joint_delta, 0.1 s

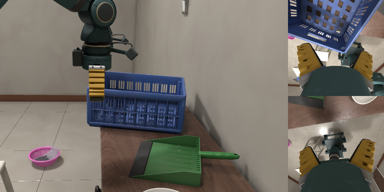R joints -13 26 3 102 -24 60 30, 520 -104 293, 0 0 -100, 0 -100 0, 87. L joints 12 26 -6 91 -19 58 -8, 550 382 250, 0 0 -100, 0 -100 0, 87. Torso joints 121. Camera 520 -802 522, 16 93 -32, 99 -15 6

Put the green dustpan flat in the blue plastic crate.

R505485498520499493496499 L493490504490501517498461
